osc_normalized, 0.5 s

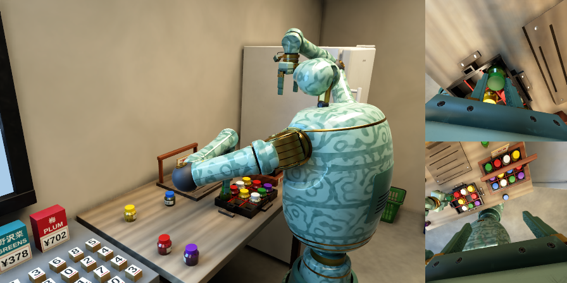R 332 -170 451, 0 0 -100, 0 -100 0, 110. L 387 155 77, 0 0 -100, 80 -60 0, 34. Base. Camera -373 994 642, 67 -67 -31, -70 -71 1

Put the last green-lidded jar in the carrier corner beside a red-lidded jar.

[0.000, 0.000, 0.000, 0.000, 0.000, 0.000, -1.00, -0.001, 0.003, -0.113, 0.000, 0.000, 0.000, 0.54, 0.000, 0.000, 0.000]
